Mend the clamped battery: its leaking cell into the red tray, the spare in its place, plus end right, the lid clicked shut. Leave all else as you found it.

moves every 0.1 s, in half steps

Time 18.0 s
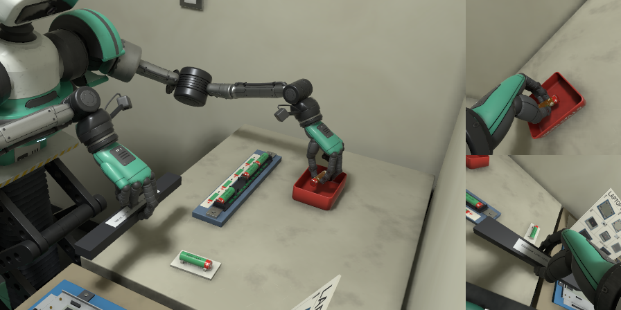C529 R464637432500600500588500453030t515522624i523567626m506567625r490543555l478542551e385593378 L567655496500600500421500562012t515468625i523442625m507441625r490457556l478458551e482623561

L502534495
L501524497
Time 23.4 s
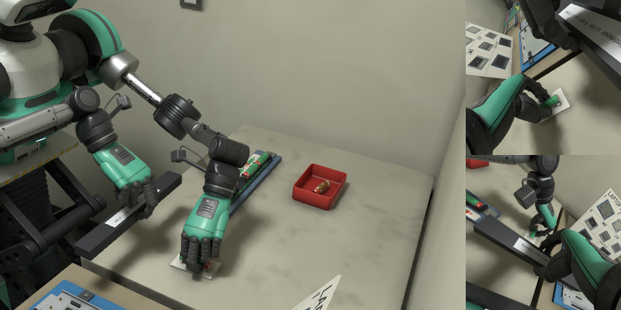C529 R463637432500600500588500453030t516522624i524567625m506567625r490543555l478542551e385593378 L493660422500600500538500593016t515471625i524441626m507441626r490460566l479461559e475628519

L501496502t502477492i498510496m499509495r500500497l500500497
L500480500t503471489i497513495m499512494
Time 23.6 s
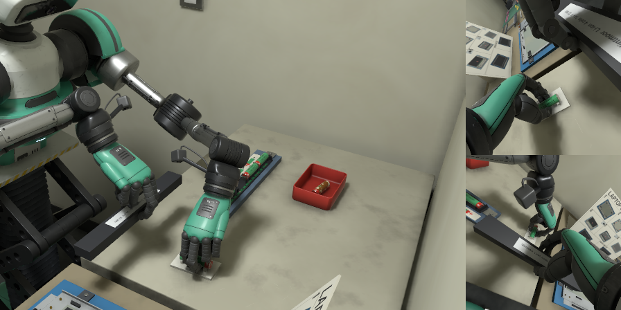C529 R464637432500600500588500453030t516522624i524567625m506567625r490543555l478542551e385593378 L493660422500600500538500593014t515469624i524441626m506441625r490460565l479461558e475628520

L499452498r500500497l501500497
L499430503i498515494m499513494r500500497
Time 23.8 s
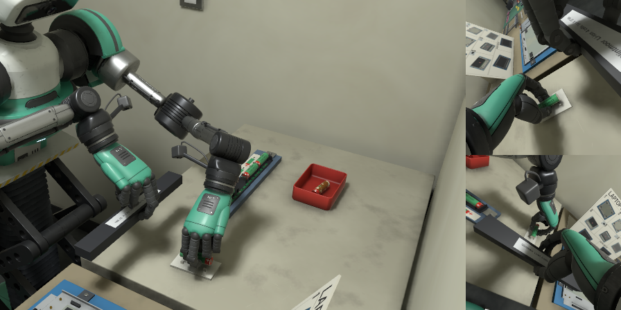C529 R464637432500600500588501453030t516522624i524567625m506567625r490543555l478542551e385593378 L493658422500600500537500593013t515469624i523441626m506441625r490460563l479461557e476626519

L501428513500502500500r500500497l501499498
L506442526500506500500r500500497l500500498
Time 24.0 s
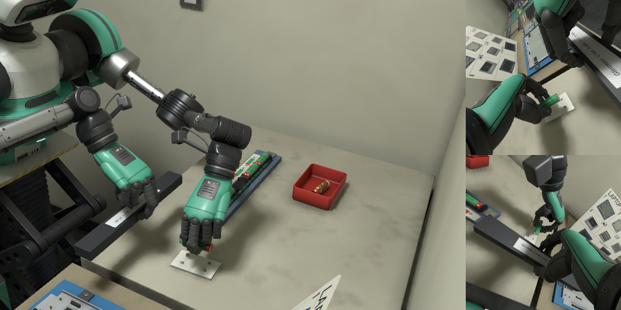C529 R464637432500600500588500453030t516522624i524567625m506567625r490543555l478542551e385593378 L493648423500600500538500593013t515469624i524442626m506441625r490460561l479460555e477624519

L511464530500518500500
L511482532500530500500r500499497l500500498
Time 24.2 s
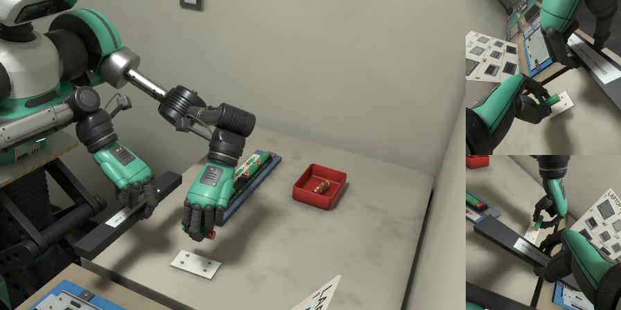C529 R464637432500600500588500453030t516522624i524567625m506567625r490543555l478542551e385593378 L494644426500600500543500590013t515469624i525442625m506441625r490460559l479460554e479622520

L513492540500538500500e512482508
L516496549501540502500
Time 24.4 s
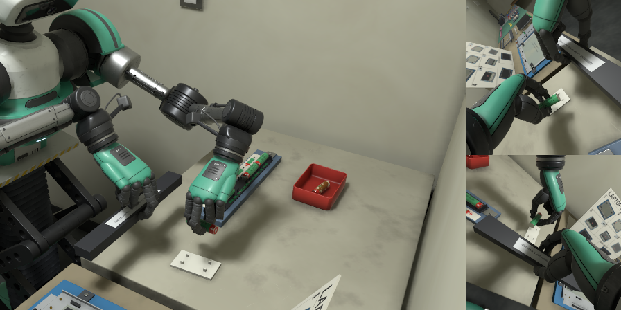C529 R464637432500600500588500453030t516522624i524567625m506567625r490543555l478542551e385593378 L495643430501600500555500584013t515469624i525442625m506441625r490459558l479460552e480621521

L519500555501540502500r499499499l500499499
L517500556500538500500
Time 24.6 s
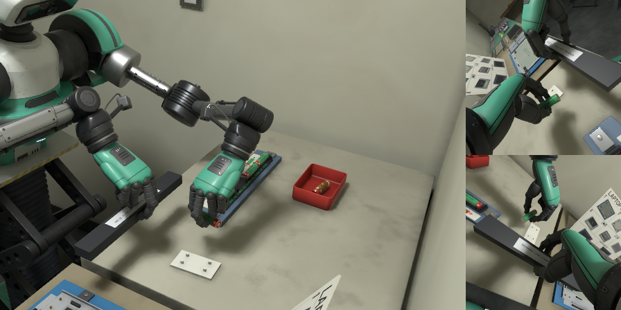C529 R464637432500600500588500453030t516522624i524567625m506567625r490543555l478542551e385593378 L498644436500600500566500575013t515469624i525442625m506441625r490459557l479460552e481619522

L517498556500538500500
L518498558500540500500r500499499l500499499
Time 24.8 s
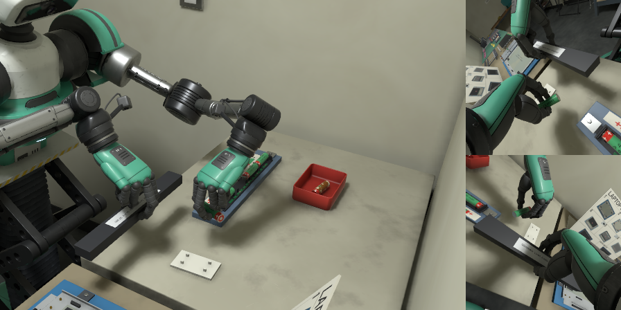C529 R464637432500600500588500453030t516522624i524567625m506567625r490543555l478542551e385593378 L499644442500600500576500565013t515469624i525442625m506441625r490459557l478459552e482619524

L517498556500540500500
L517498556500538500500e513480514
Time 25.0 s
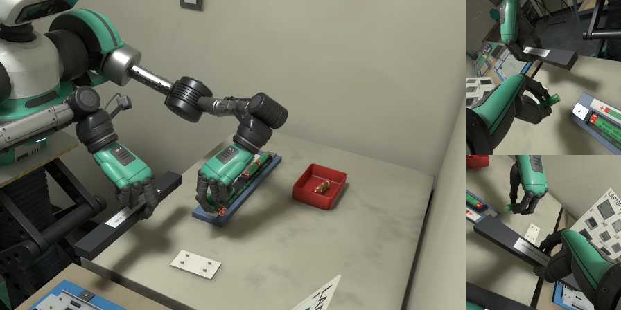C529 R464637432500600500588500453030t516522624i524567625m506567625r490543555l478542551e385593378 L501644448500600499585500553013t515469624i525442625m506441625r490458556l478458551e482618525

L517498556501538502500e517468519
L518500558501540502500e517464521
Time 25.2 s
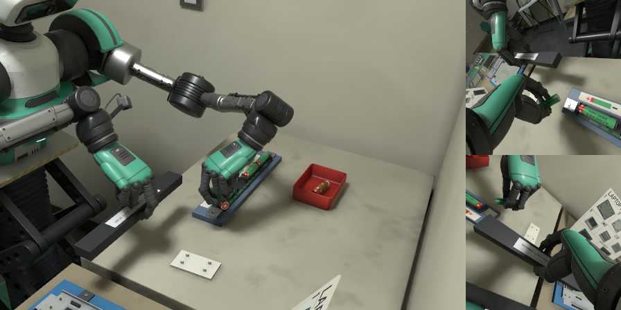C529 R464637432500600500588500453030t516522624i524567625m506567625r490543555l478542551e385593378 L503644453500600499592500540013t515469624i525442625m506441625r490458556l478458551e484615528

L517498556500540500500e516464522
L517498556500538500500e513466521
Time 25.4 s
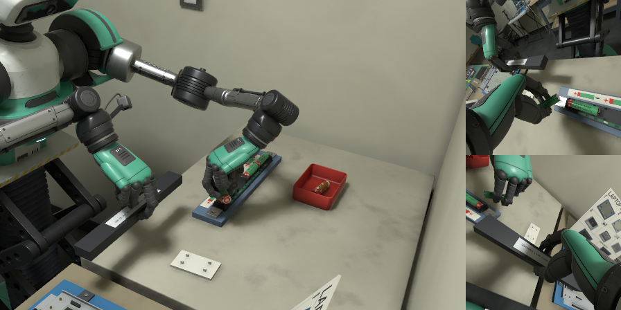C529 R464637432500600500588500453030t516522624i524567625m506567625r490543555l478542551e385593378 L505644459500600499597500526013t515469624i525442625m506441625r490458556l478458551e486611530

L517498556500538500500e513464521
L517498556500538500500e511466521
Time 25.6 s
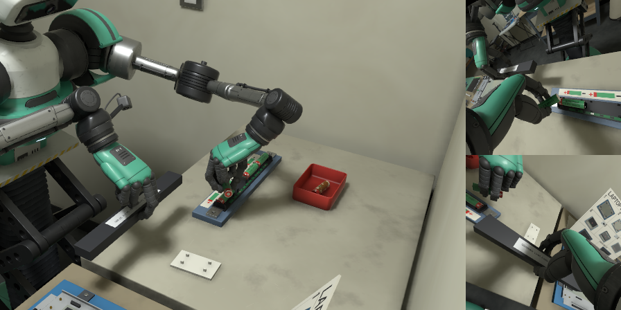C529 R464637432500600500588500453030t516522624i524567625m506567625r490543555l478542551e385593378 L506644464500600499599500516013t515469624i525442625m506441625r490458556l478458551e487607533

L520498557502538499500e510464520
L519498555500538500500e509454522
